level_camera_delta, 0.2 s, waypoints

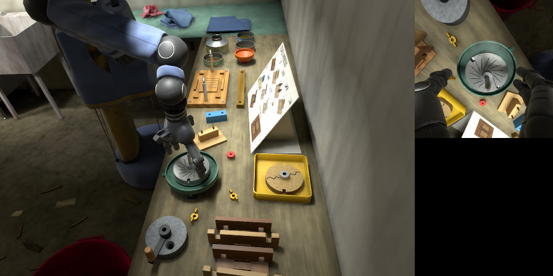R -129 658 631, 1 100 0, -63 1 78, 136, tips 0 -80 176, 15 79 178, -15 78 178. Base. Camera 796, -6 67 74, 100 9 0

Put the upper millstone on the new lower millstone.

R472501413500502500506t500497500i500503500m500504500 B500501500
